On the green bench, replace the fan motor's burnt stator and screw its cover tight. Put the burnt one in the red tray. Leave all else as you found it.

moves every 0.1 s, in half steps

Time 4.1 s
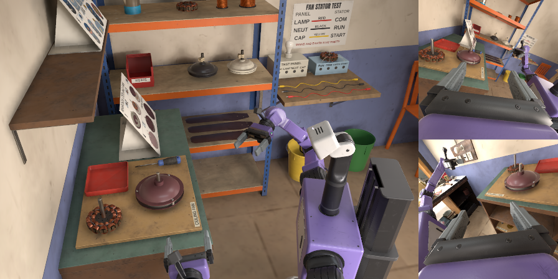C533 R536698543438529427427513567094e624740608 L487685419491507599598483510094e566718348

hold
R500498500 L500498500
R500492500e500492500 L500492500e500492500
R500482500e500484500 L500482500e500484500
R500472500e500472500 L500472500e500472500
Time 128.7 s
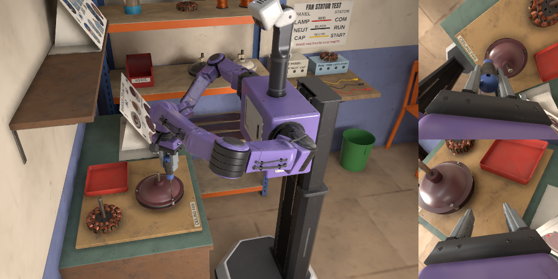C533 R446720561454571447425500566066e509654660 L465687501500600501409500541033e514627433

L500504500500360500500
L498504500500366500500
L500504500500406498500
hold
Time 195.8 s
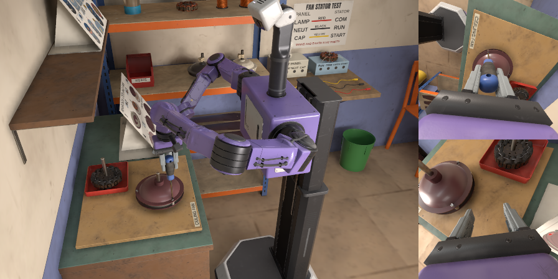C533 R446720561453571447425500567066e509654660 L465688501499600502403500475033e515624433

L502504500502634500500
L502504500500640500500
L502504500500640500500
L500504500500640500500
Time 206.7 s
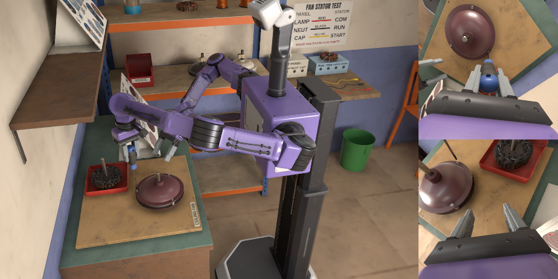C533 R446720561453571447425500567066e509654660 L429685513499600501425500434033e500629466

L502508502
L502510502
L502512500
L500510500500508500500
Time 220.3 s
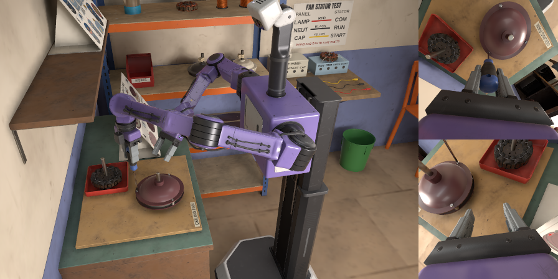C533 R446720561453571447425500567066e509654660 L429687513500600499576499436033e500628467

L502496498500368500500
L502498498500358500500
L502500500500354500500e502494504
L502500500498356500500
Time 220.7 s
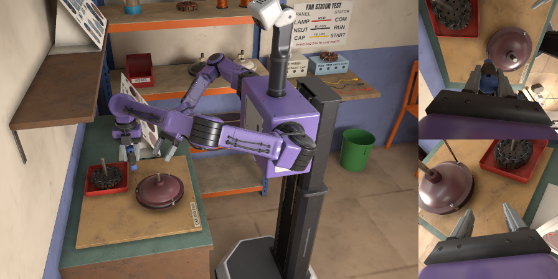C533 R446720561453571447425500567066e509654660 L430686513501600499599499517033e500629468

L502498500498354500500
L502498502500356500500
L500500500500354500500
L500500500500356500500
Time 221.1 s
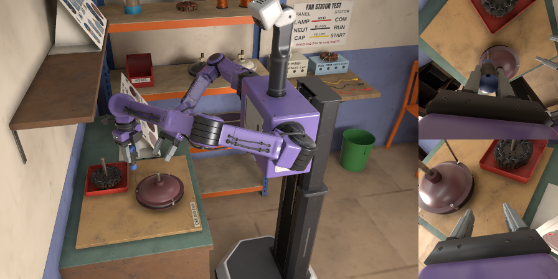C533 R446720561453571447425500567066e509654660 L430686513502600500549499587033e500628468

L500498500498354500500
L502498502498354500500
L502498502500354498500
L500500502500356500500
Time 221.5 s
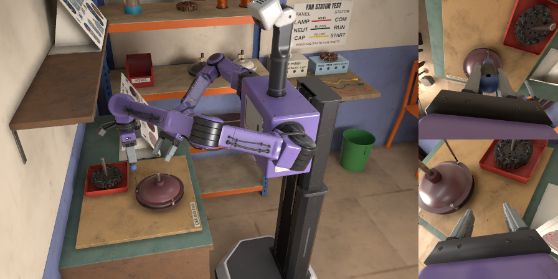C533 R446720561453571447425500567066e509654660 L430686513502600501462500592033e500629468

L498500500500356500500
L498500500498354500500
L500500500500354498500
L500500500500354498500
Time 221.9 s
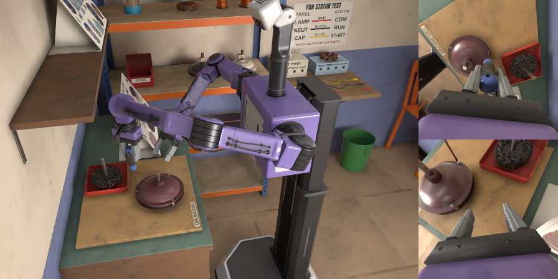C533 R446720561453571447425500567066e509654660 L429686513500600502404500528033e500629467

L500500500500354498500
L500500500498358500500
L500502500498380500500
L500506500500408500500
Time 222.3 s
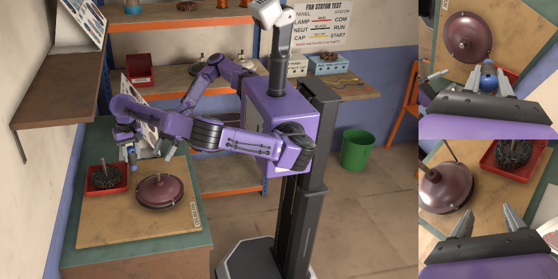C533 R446720561453571447425500567066e509654660 L429687513499600501414500449033e500629466

L500510498500446500500
L500510498500474500500
hold
L500504500
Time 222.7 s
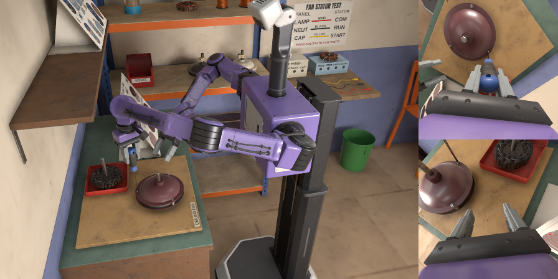C533 R446720561453571447425500567066e509654660 L429688513498600501424500435033e499630465

hold
hold
L502504500502548500500
L502504500502596500500
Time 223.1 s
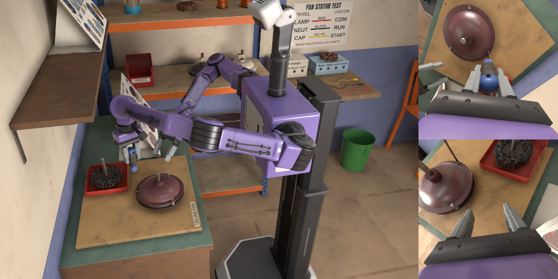C533 R446720561453571447425500567066e509654660 L429688513498600501416499446033e499630465

L502504500502634500500
L500504502500640498500
L502504502500640500500
L502504500500640500500
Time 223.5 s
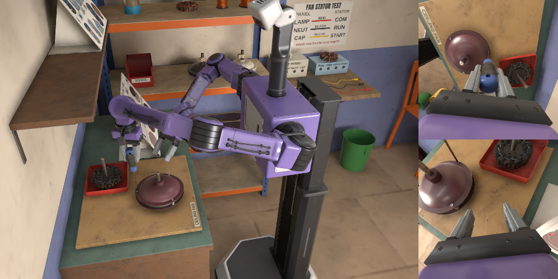C533 R446720561453571447425500567066e509654660 L429688513500600501404500526033e499630466

L502504500502642500500
L502504498502642500500
L502504500502642500500
L502504500502642500500
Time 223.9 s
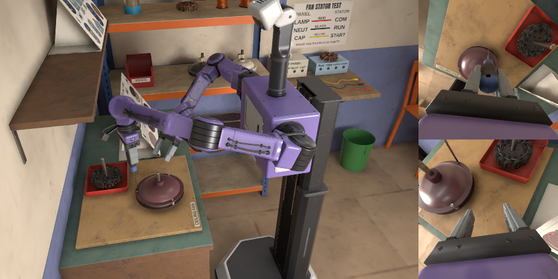C533 R446720561453571447425500567066e509654660 L430688513501600501457500590033e499630466

L500504500500642500500
L500504500502640500500
L500504500502640500500
L500504500502640500500
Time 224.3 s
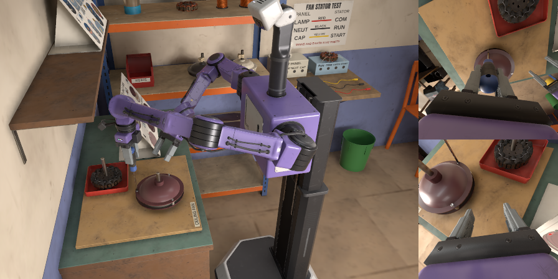C533 R446720561453571447425500567066e509654660 L430688513502600499540500592033e499630468

L500504500502642500500
L500504500502642500500
L498504500502642500500
L498504500502642498500
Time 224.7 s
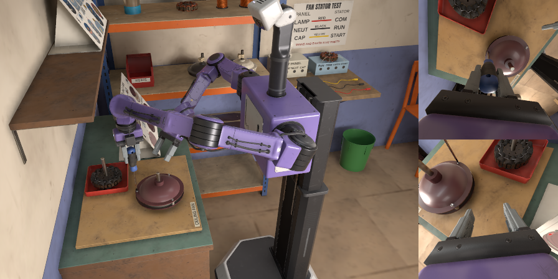C533 R446720561453571447425500567066e509654660 L430688513500600498596500530033e499629468

L498504500502642498500
L500504502502640500500
L500504502502640500500
L500504502502634500500
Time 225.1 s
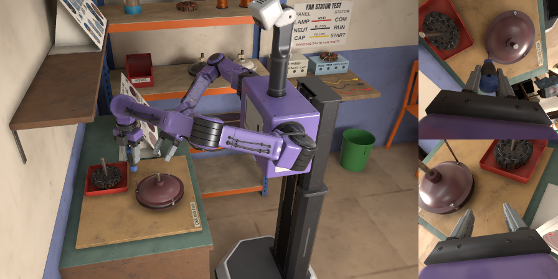C533 R446720561453571447425500567066e509654660 L429688513499600498585500448033e500629467

L500498502502594498500
L500490502500540498500
L502490502500464498500
L502490500500406500500
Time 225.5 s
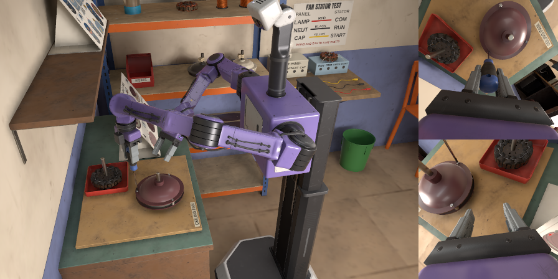C533 R446720561453571447425500567066e509654660 L429687513499600498571499430033e500628467

L502496498500368500500
L502498498500358500500
L502500500500356500500
L502500500500354500500e500496504
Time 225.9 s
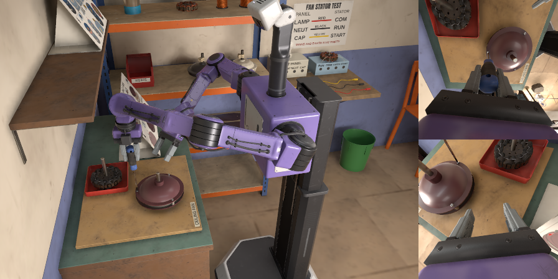C533 R446720561453571447425500567066e509654660 L429687513501600499599500516033e500629468

L502498500498354500500
L502498500498354500500
L502498502500356500500
L500500502500356500500
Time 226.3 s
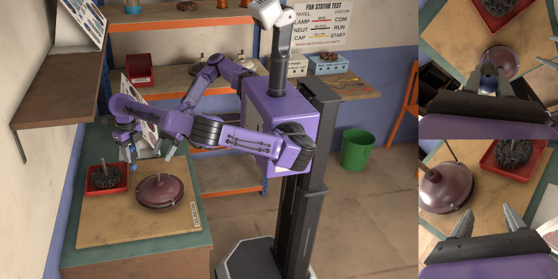C533 R446720561453571447425500567066e509654660 L430686513502600500549500587033e500628468

L500500500500354500500
L500498500500354498500
L500498500500354500500
L500500502498356498500
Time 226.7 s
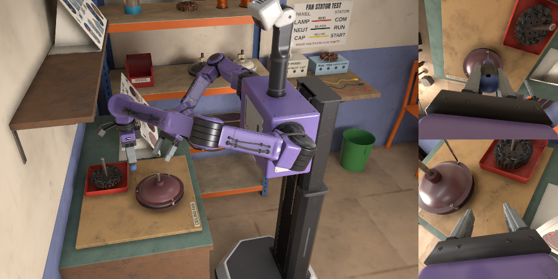C533 R446720561453571447425500567066e509654660 L430686513501600501462499592033e500629467

L500500500498354498500
L500500502498354498500
L500498500498354500500
L500500500500356500500
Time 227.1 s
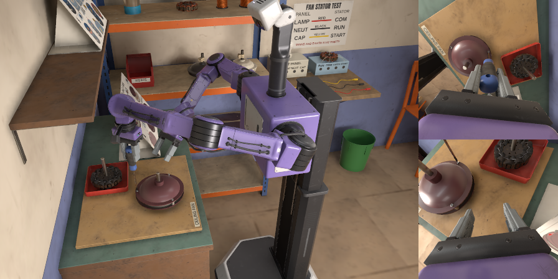C533 R446720561453571447425500567066e509654660 L429686513501600502404500528033e500629467

L500500500500356500500
L500500500500358500500
L500504500500378498500
L500506500500406500500
